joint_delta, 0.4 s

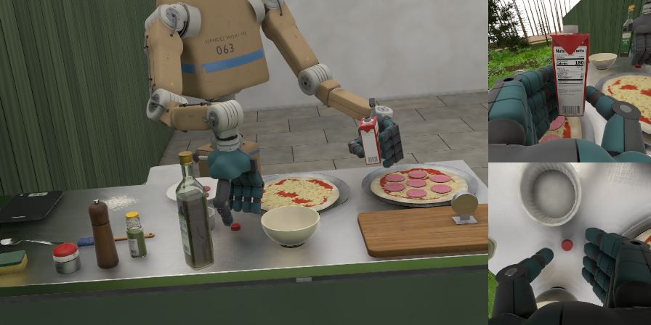R joints 35 36 63 32 -100 -116, 580 -475 56, 0 0 -100, -35 94 0, 56, tips 0 -44 181, 43 38 184, 14 38 184, -14 38 184, -43 38 184. L joints 36 3 43 101 -52 -20, 718 -27 116, 52 -85 -7, -85 -50 -14, 41, tips 0 38 180, 43 -29 183, 14 -29 183, -14 -29 183, -43 -29 183. Torso joints 669. Camera 1755 -1454 741, -71 62 -34, 68 73 -10

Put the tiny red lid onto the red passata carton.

R498498494498508497482t500509500i500492500m500492500r500492500l500492500 L500500501500500501485t500489498i500506499m500506499r500506499l500506499
